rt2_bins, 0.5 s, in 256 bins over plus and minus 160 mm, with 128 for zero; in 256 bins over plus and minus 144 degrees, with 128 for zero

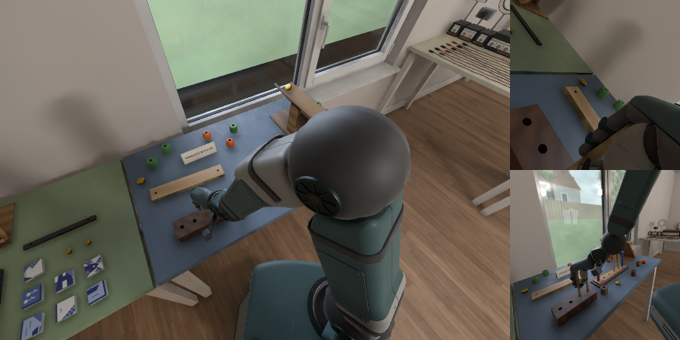R 298 395 882, 9 14 -99, 54 83 17, 2, tips 15 39 124, 24 56 126, 6 56 125. Base. Camera 12 183 1530, 58 8 -81, 13 -99 0

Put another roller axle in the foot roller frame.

0 130 126 198 128 128 128 255 127 127 128 128 127 128 128 128 128 128 128 128
